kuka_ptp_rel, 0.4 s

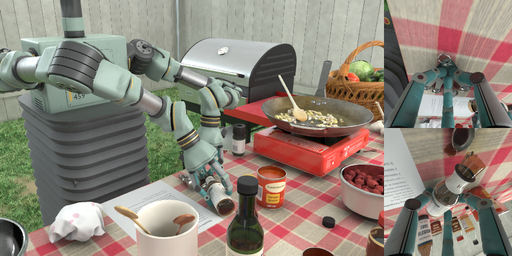R joints 101 -5 -124 94 72 -54 79, 535 141 52, 48 28 -83, 43 75 50, 46, tips 0 -42 155, 21 13 146, -23 13 147. L joints 45 53 -52 129 -148 115 66, 386 222 22, 7 -18 -98, 76 64 -7, 8, tips 0 12 147, 10 -6 146, -10 -6 146. Torso joints 286. Camera 1067 -430 517, -71 62 -35, 66 75 -1

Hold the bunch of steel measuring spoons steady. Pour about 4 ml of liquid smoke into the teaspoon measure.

R: PTP_REL {A1 -0.32, A2 0.08, A3 -0.08, A4 0.48, A5 -1.73, A6 -0.84, A7 1.56}
R: GRIP(31.4)
L: GRIP(8.6)
L: SET_index({index_x 0.0, index_y 1.2, index_z 0.4})
